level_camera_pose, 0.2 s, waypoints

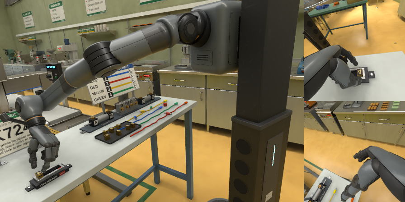R 305 98 1383, -73 68 4, 40 38 83, 96, tips 17 -13 122, 29 106 123, 6 107 125, -18 107 121. L -409 387 591, -20 93 -31, -95 -11 30, 19, tips 17 -21 124, 26 -71 125, 6 -44 75, -13 -40 66. Base. Camera 445, -2 30 95, 100 8 0
R576524596427568504540538583096t500500500i500500500m500500500r500500500 L398597398480593469405489530019t500500500i500500500m500500500r500500500 B500500500

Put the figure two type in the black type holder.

L401593405482592466403489522019t501500499r500500499
